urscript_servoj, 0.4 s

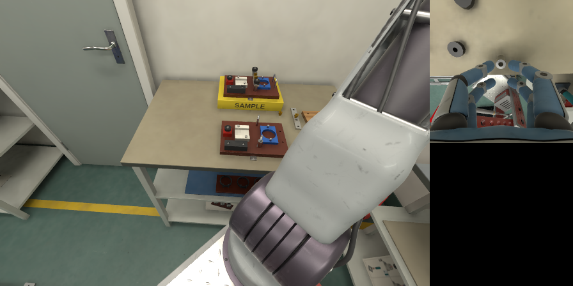R joints 88 26 130 1 24 44, 313 -414 39, 0 0 -100, -67 -74 0, 23, tips 18 -19 146, 18 20 146, -18 19 147, -18 -19 146. Torso joints 373. Base. Camera 287 140 543, 52 -42 -74, -63 -78 0
servoj([1.5307, 0.4537, 2.2647, 0.0117, 0.4186, 0.7702])
rq_move(209)
set_thumb([0.018, -0.019, 0.146])
set_index([0.018, 0.020, 0.146])
set_middle([-0.018, 0.019, 0.147])
set_ring([-0.018, -0.019, 0.146])
set_torso([0.373])
set_base([0.000, 0.000, 0.0000])

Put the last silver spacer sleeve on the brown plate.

servoj([1.5307, 0.4751, 2.2679, 0.0124, 0.3928, 0.7694])
rq_move(211)
set_index([0.018, 0.019, 0.146])
set_middle([-0.018, 0.017, 0.147])
set_ring([-0.018, -0.018, 0.146])
